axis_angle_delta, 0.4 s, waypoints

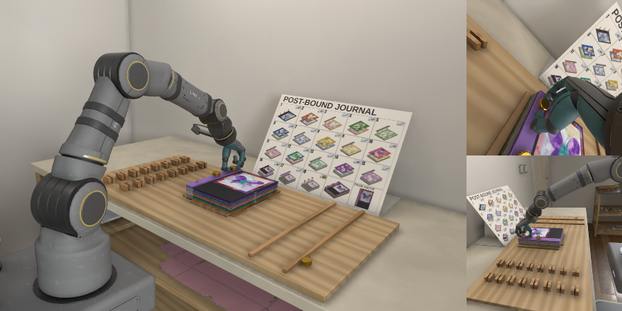R 598 60 885, -2 -1 -100, 99 -10 -2, 15, tips 15 20 91, 14 57 92, 5 37 54. Base. Camera -265 -634 1254, 75 60 -28, 64 -77 5

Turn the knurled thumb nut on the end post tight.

position: 0.2 0.1 0.3; rotation: 0.01 -0.01 1.00 50.3; gripper: 1.4; thumb: 0.0 0.1 0.0; index: 0.0 0.0 0.0; middle: 0.0 0.0 0.4
base: 0.0 0.0 0.0
